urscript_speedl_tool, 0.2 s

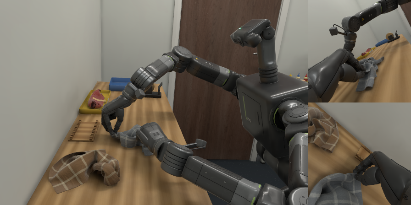R -133 400 841, -2 100 -2, -99 -2 -15, 0, tips 14 38 125, 26 50 126, 6 52 127, -10 43 56, -22 42 51. L 2 392 762, -24 67 70, 40 73 -56, 0, tips 14 -37 126, 24 -47 125, 5 -52 127, -10 -42 56, -22 -42 51. Base. Camera 1231, 2 32 95, 100 -6 0

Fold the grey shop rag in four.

speedl(in_tool([-0.004, -0.001, -0.017, 0.00, 0.00, 0.00]), a=5) # right
rq_move(255) # right
set_thumb([0.000, 0.000, 0.000]) # right
set_index([0.000, 0.000, 0.000]) # right
set_middle([0.000, 0.000, 0.000]) # right
set_ring([0.000, 0.000, 0.000]) # right
set_little([0.000, 0.000, 0.000]) # right
speedl(in_tool([-0.003, -0.013, -0.018, -0.07, -0.09, -0.05]), a=5) # left
rq_move(255) # left
set_thumb([0.000, 0.000, 0.000]) # left
set_index([0.000, 0.000, 0.000]) # left
set_middle([0.000, 0.000, 0.000]) # left
set_ring([0.000, 0.000, 0.000]) # left
set_little([0.000, 0.000, 0.000]) # left
set_base([0.000, 0.000, 0.00])
